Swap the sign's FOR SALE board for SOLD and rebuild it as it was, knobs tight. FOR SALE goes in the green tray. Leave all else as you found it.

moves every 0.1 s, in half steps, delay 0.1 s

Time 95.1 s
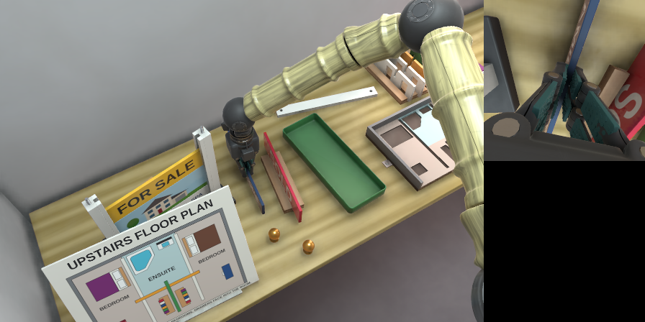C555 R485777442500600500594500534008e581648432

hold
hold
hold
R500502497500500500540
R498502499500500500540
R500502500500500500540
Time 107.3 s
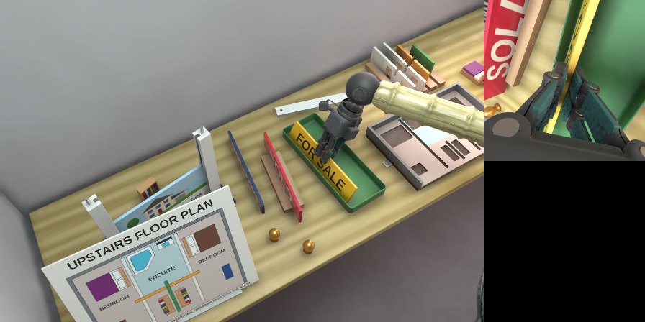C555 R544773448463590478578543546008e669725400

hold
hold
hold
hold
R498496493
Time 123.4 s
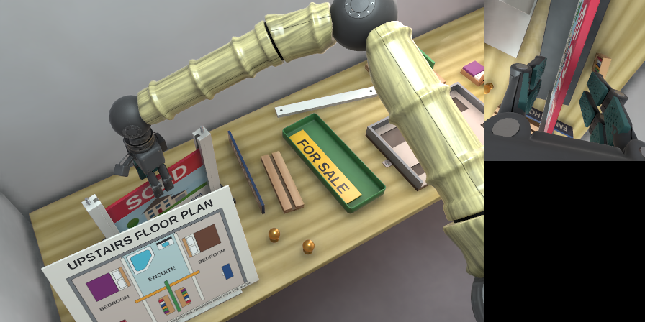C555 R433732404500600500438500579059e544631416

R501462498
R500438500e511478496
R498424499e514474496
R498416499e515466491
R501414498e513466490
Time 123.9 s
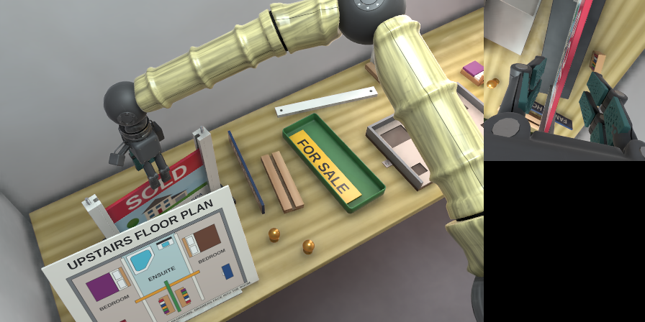C555 R433718404499600500438500579059e548624415

R504420501501506498500e516472492
R512434507501516498500
R528452522500526500500
R553468539500532500500
R573478553498538499500e574492520
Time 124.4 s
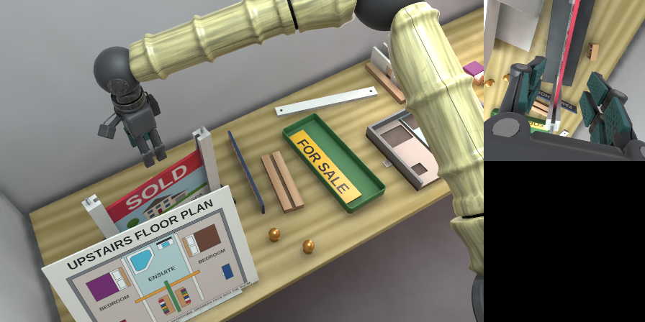C555 R437700407500600500451499587059e558617415

R581482559498542499500e581498523
R581482559500544500500e584498520
R583484560501544498500e585500519
R583490560501544498500e582506516
R583502560501544498500e580512515
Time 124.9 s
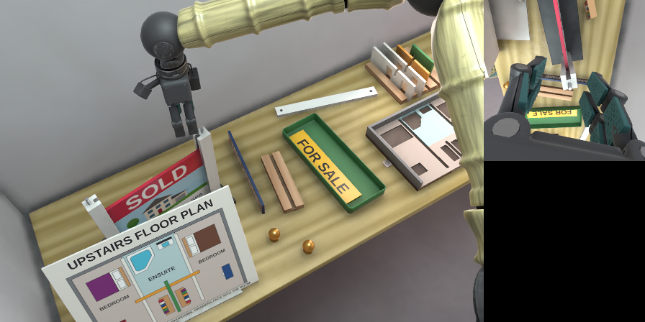C555 R460695424499600500489500599059e581617421

R581514559500544497500e577518515
R579526558498546499500e573522514
R570544550500548500500e563528514
R556564542501550498500e546532513
R539584528501550498500e521528512
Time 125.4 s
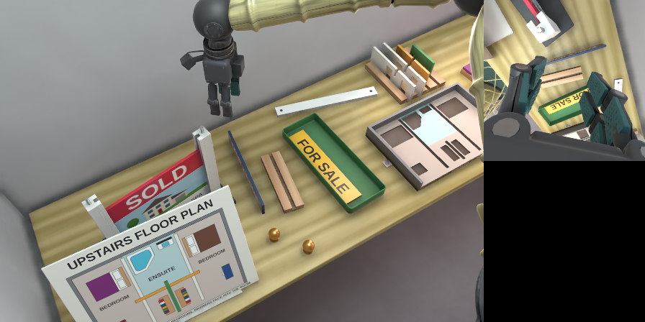C555 R481703439499600500533501594059e600624425

R519598512501548498500e500524510
R504600501501544498500e483522509
R500602497500544500500e475520509
R500602497500544500500e471520508
R501602498500542500500e468522508
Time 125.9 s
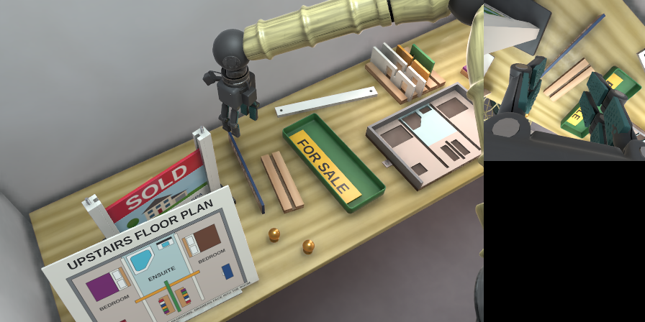C555 R485731442500600500571500570059e595630427

R500600497502542501500e467522507
R500598497502542501500e464524507
R500586497500536500500
R500562500499526502500
R500536500500516503500
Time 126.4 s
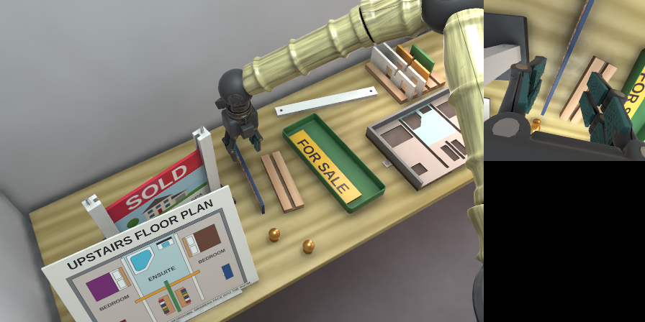C555 R485757442501600500592499539059e586636429

R501514498502508501500
hold
hold
hold
hold
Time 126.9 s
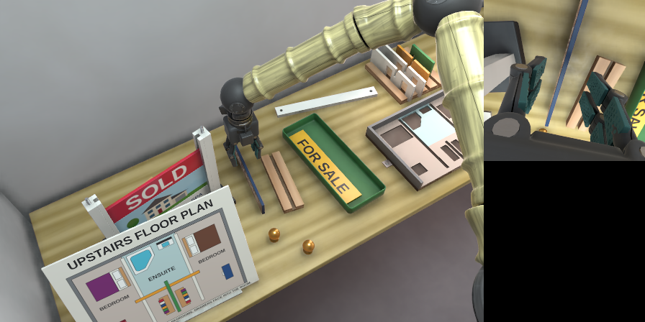C555 R485760442500600500594500534059e585636429

R498514499500500500468
R498530499e489518504
R500538497
R501538498
R501540498
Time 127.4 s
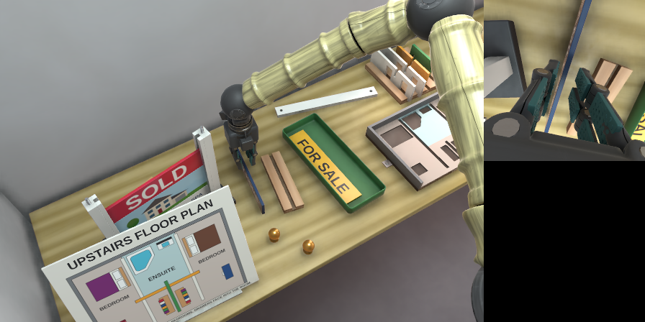C555 R485768442500600500594500534027e582640429

R501538498
R501536498
R500532500e492520504
R500520500500498500500e495516503
hold
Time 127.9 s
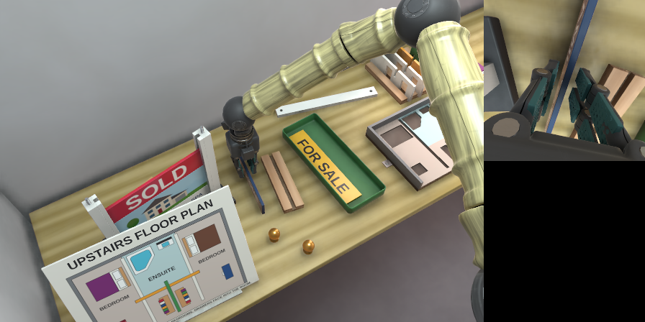C555 R485777443500600500594500534027e578644430

hold
hold
R500498497500500500474
hold
hold
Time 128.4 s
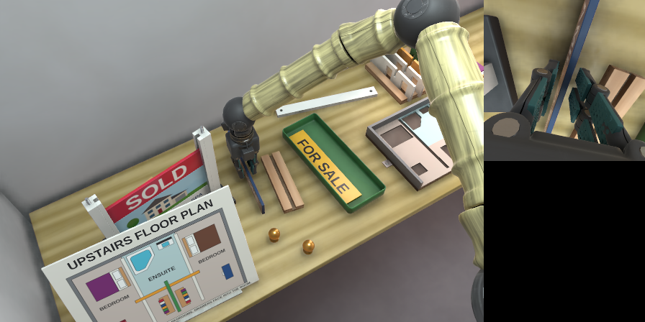C555 R485777442500600500594500535013e578644430

hold
R500496500
R500478500
R501456498
R500438497502490501500e530478498
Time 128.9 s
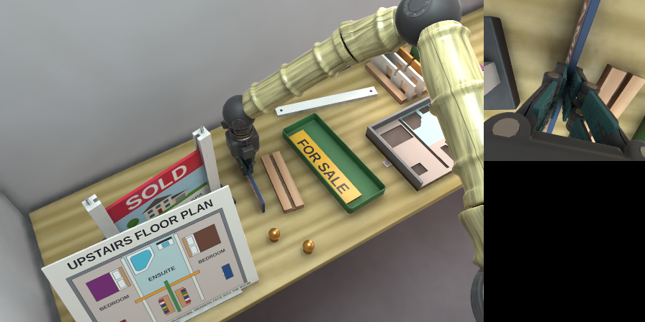C555 R485773443500600500594500535008e580642430

R498424499500478500500e535478497
R498410499500470500500e539474495
R498402499500466500500e541472494
R500396500501464498500e538474494
R498392499500462497500
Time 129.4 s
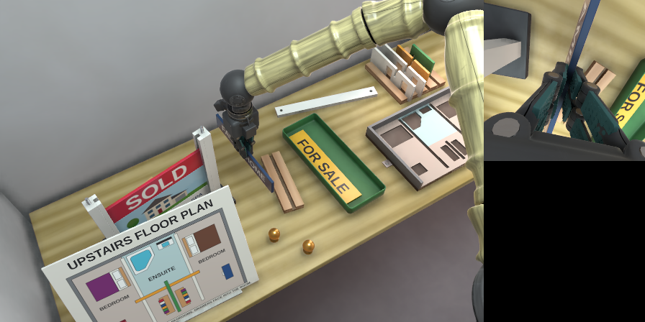C555 R485748443500600500580500560008e592635429

R500394497498462499500
R500398497500462500500e532478492
R497396498501462498500e526480493
R492394497501462498500e517476491
R487398490498462499500e507470488
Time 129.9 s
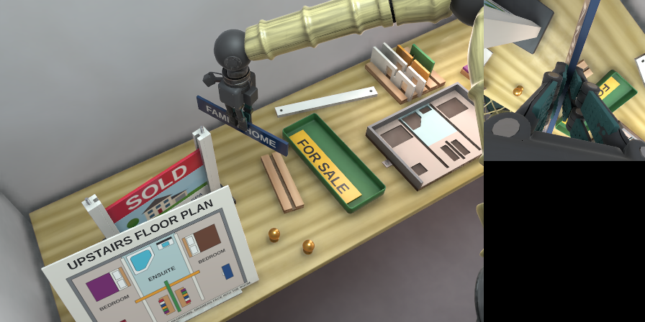C555 R485719442500600500554500584008e600628426

R481398485498462499500e497470488
R475400480501462498500e487468487
R466404476501460498500e478466485
R452416464500458500500e464466484
R441432456500458500500e450466483
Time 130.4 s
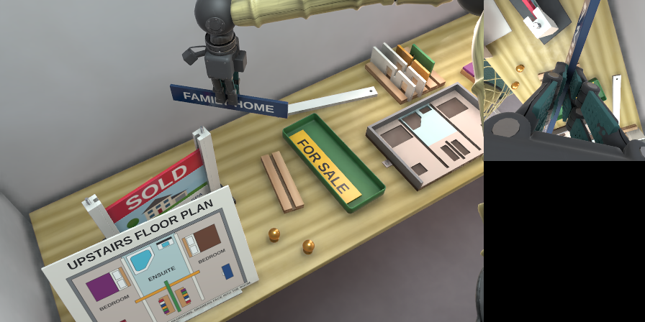C555 R477693436500600500518500598008e595619423

R430456447500458500500e437472483
R422482441500458500500e426480485
R416502439500460500500e420488485
R416514439499462502500e420494485
R419518438499464502500e421498484
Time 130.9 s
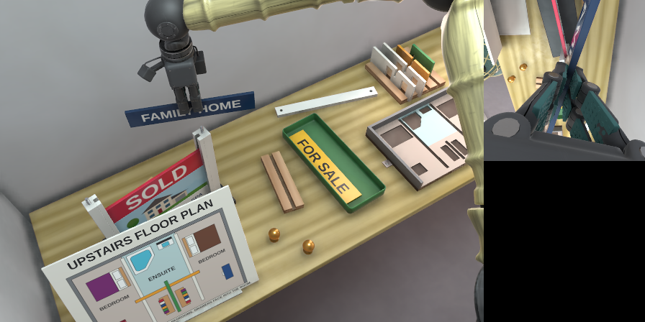C555 R455689420501600500478500598008e574614418

R422516438500464503500e421500481
R420516440500462503500e422504479
R422518441500462500500e422510479
R439532454500466500500
R460546471500470503500
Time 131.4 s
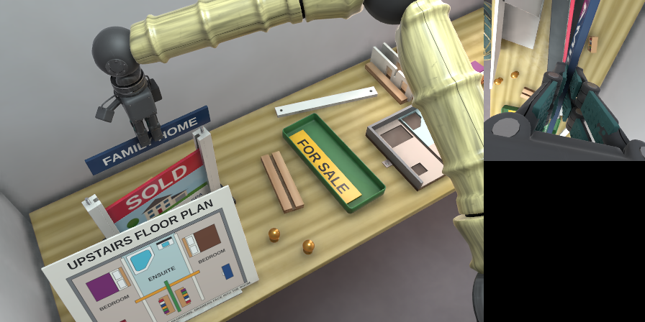C555 R434695405501600500446501584008e552616412

R484550488500482503500
R497542498499492502500
R500526500
hold
hold
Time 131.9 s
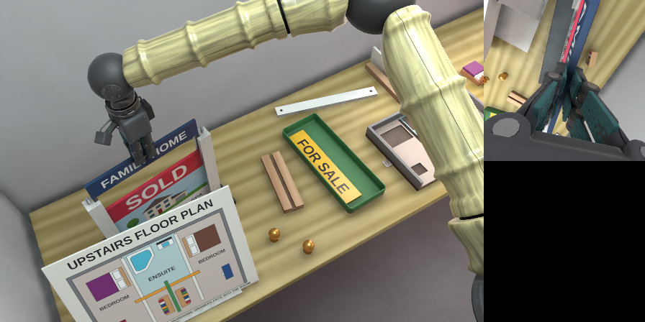C555 R432704403500600500438500579008e549619413

hold
hold
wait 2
R500498500
hold
R500500500
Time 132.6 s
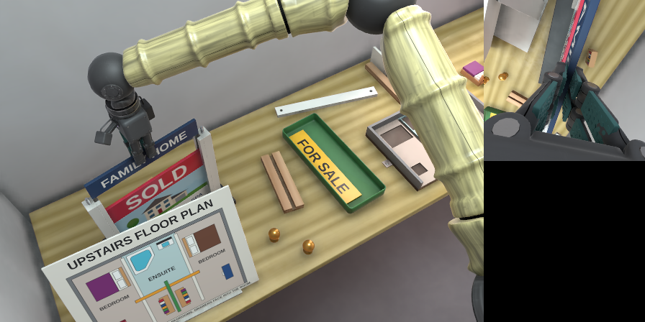C555 R432704403500600500438500579008e549619413

hold
hold
R501504498
R501510498501500498500
R501512498
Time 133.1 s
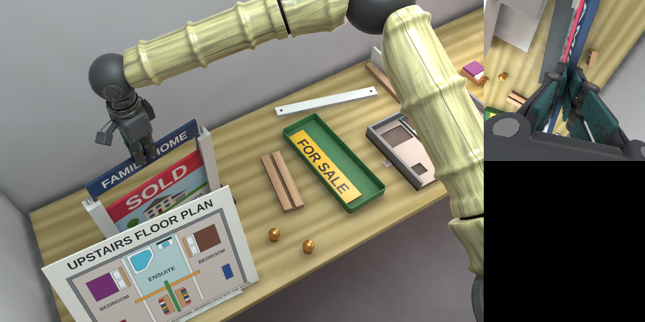C555 R432705404500600500438500579008e549619413

R500510497
R500508497e499510504
R501508498
R500506500
hold
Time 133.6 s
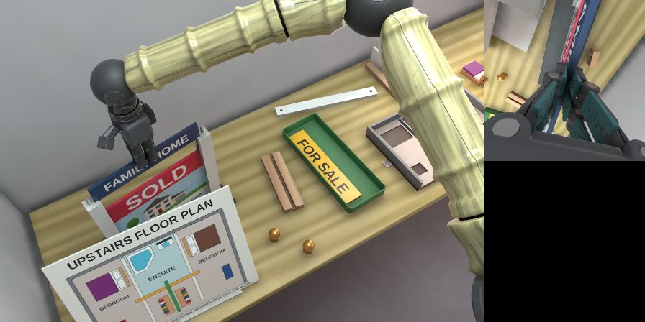C555 R432708404501600500438500579008e548621413

hold
hold
hold
R501520498
R501542498
R500546500
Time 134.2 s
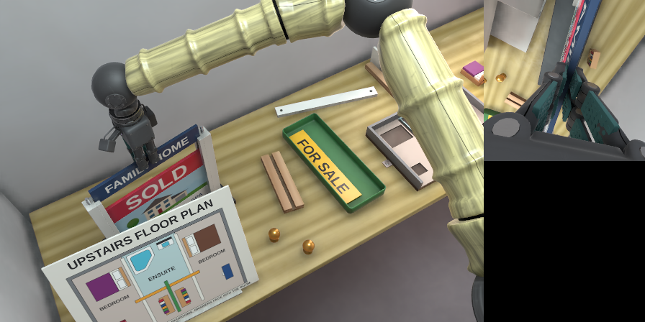C555 R432712403501600500438500579008e547622414

R498538499
R500528497e498514506
R501518498e498512506
R501508498e500506503
hold
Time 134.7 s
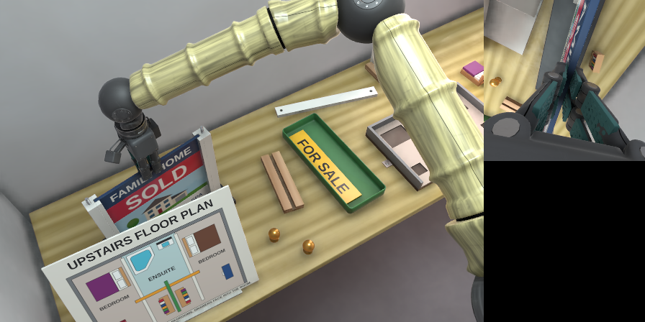C555 R432719403501600500438500579008e546625415

hold
R498502499
R498502499500500500540
R500502500500500500540
R500502500500500500540
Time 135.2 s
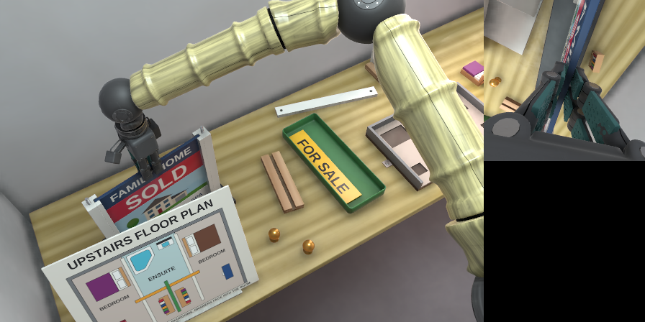C555 R432720403500600500438500579031e546625415

R500498500500500500535
R500498497
hold
R500496500
R500472500
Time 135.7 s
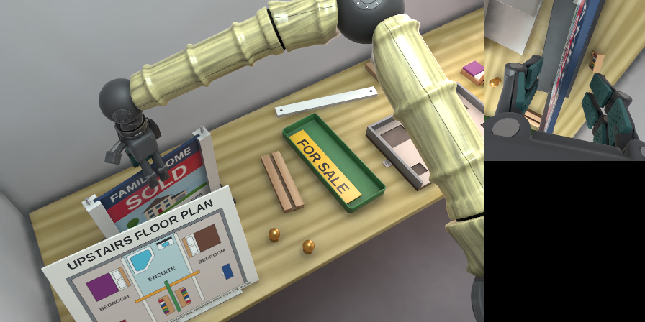C555 R432719403501600500438500579066e546625415

R500446500
R501426498e513472493
R504422498500502500500e517474495
R517440514500504500500e527480501
R534466532501504498500e540490511
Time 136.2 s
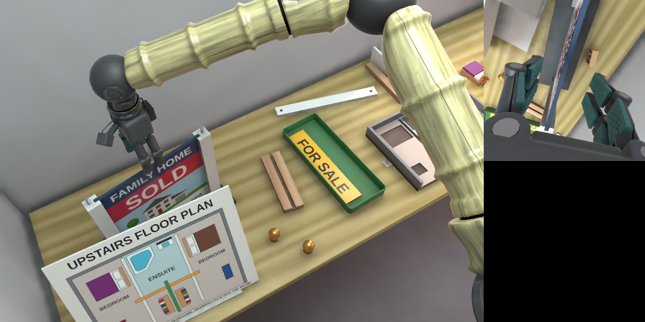C555 R434702405500600500439500580066e551619413

R556480552501506498500e559500521
R572486564500506500500e576504527
R579488570500506500500e585508528
R582486570500508500500e581510526
R581488572498508499500e583514524
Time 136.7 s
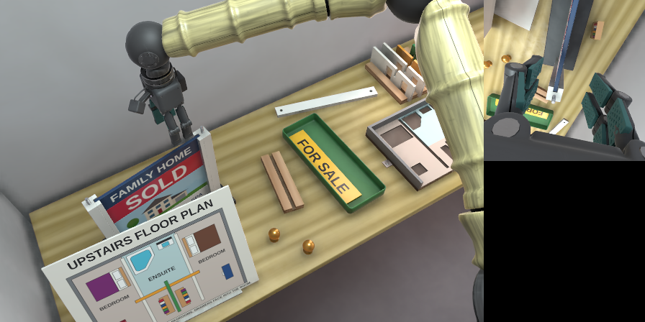C555 R453698422500600501444499583066e572620421

R581492572498508499500e581518520
R581498572501508498500e579522519
R581504572501508498500e578528518
R581512572501508498500e576532517
R577520571501508498500e570536515
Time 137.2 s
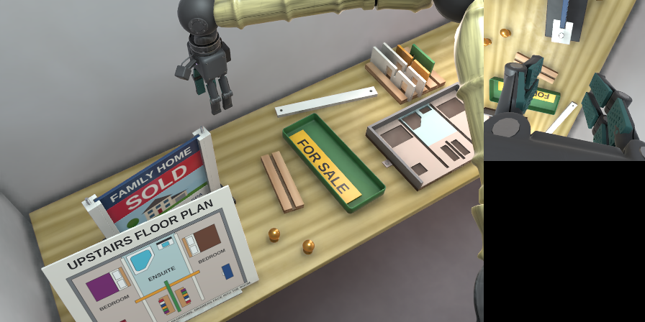C555 R476698443500600500451500587066e594627426

R575528570501508498500
R576536568500508500500
R574544564500508500500
R573552563501506498500
R567556560501506498500e549550508
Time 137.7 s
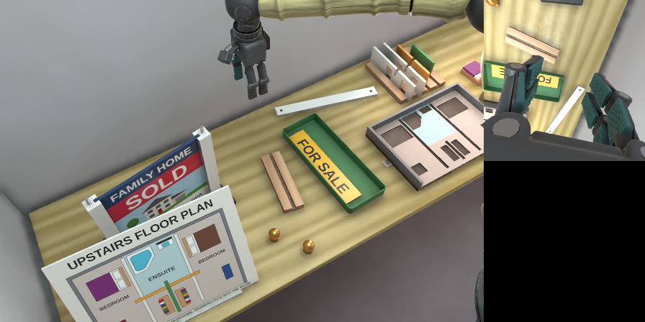C555 R497709461500600500457500590066e612638429

R565560559501508498500
R565562556500508500500
R565560556502508501500
R565562556503508500500
R563562555501506498500
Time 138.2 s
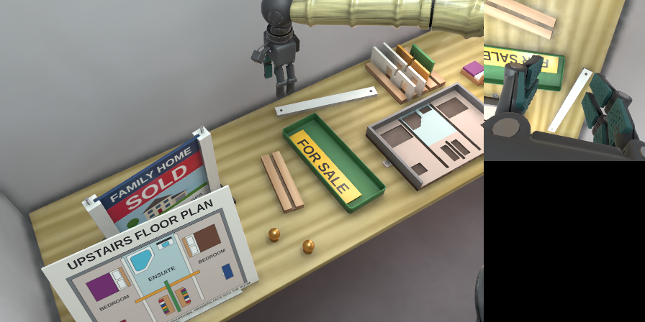C555 R515727478500600500464500593066e624651430

R562560557500506500500e531542499
R565560556500508500500e528544500
R568562556501508498500
R565560556503508500500
R562560554503508500500
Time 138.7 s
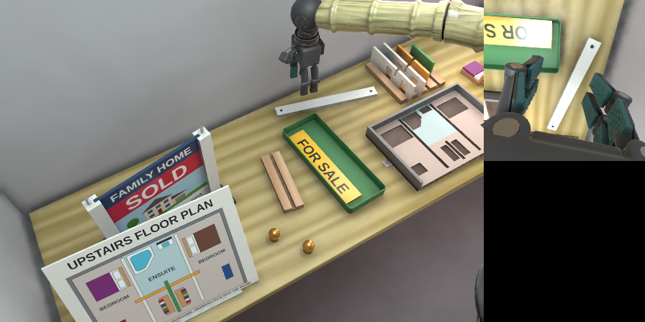C555 R534745495500600499471501596066e631661429

R563560552503508500500
R563558550503506500500
R560554547503506500500
R547542537500506500500
R534528522501504498500
